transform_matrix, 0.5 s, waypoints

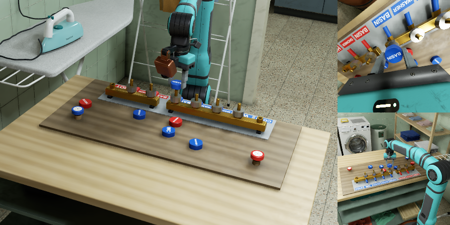R 571 165 136, 0 0 -100, 10 99 0, 46. Base. Camera 2171 1005 1004, -77 -42 -48, -50 86 6
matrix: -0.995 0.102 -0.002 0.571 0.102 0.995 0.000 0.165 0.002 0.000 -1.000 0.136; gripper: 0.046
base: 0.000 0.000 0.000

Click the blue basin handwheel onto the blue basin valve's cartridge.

matrix: -0.995 0.102 -0.001 0.571 0.102 0.995 0.000 0.166 0.001 0.000 -1.000 0.109; gripper: 0.036
